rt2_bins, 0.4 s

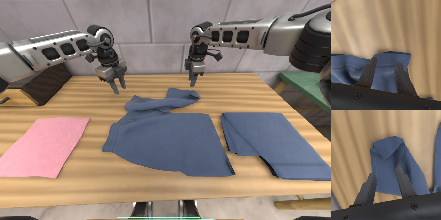R 597 -131 913, 13 -3 -99, -99 -8 -13, 38. L 536 213 911, 2 2 -100, 89 -45 1, 36. Base. Head 0 48. Camera 119 0 1227, 67 0 -74, 0 -100 0

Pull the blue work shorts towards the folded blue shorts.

0 127 121 119 131 135 72 166 146 110 118 129 133 123 179 128 128 128 128 128
